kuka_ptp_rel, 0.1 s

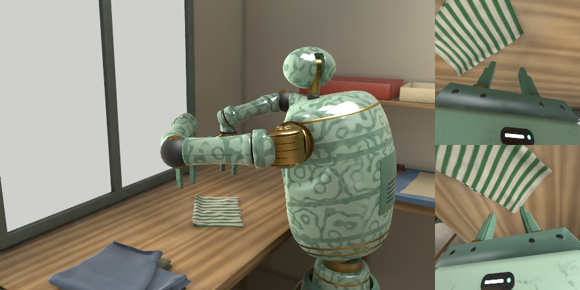R joints 109 32 -100 104 122 -98 23, 505 -123 141, 1 0 -100, 98 -21 1, 52. L joints 97 23 -83 88 122 -115 -89, 551 92 142, -1 0 -100, 20 98 0, 49. Torso joints 211. Base. Camera -390 1366 685, 52 -82 -25, -84 -53 -1

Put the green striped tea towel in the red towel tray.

R: PTP_REL {A1 0.62, A2 -0.25, A3 -0.62, A4 1.22, A5 -0.27, A6 1.08, A7 4.67}
L: PTP_REL {A1 0.63, A2 -1.29, A3 -0.82, A4 -0.90, A5 -0.06, A6 0.70, A7 4.04}
L: GRIP(53.4)
